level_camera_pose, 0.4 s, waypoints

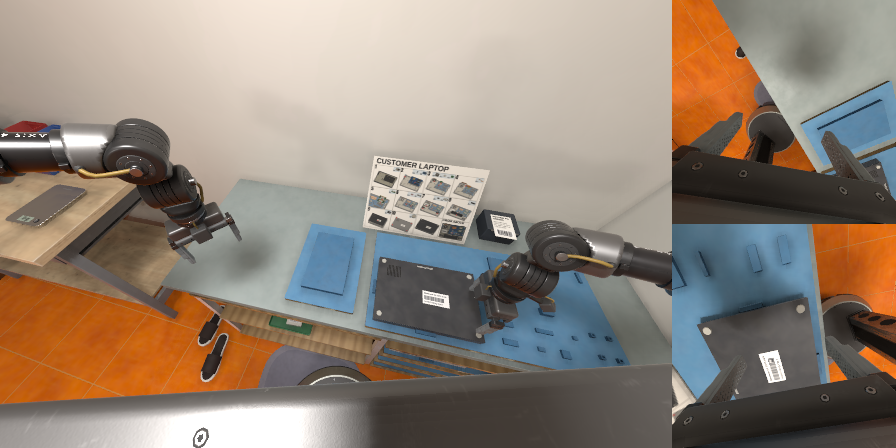R 396 633 211, 0 100 0, -22 0 -98, 110. L -317 494 324, 0 100 0, 82 0 58, 110. Base. Camera 1593, 0 78 63, 100 0 0
R599658303500600500478500402110 L421623331500600500582500558110 B500500500

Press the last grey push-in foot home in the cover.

R599658304 L421624331
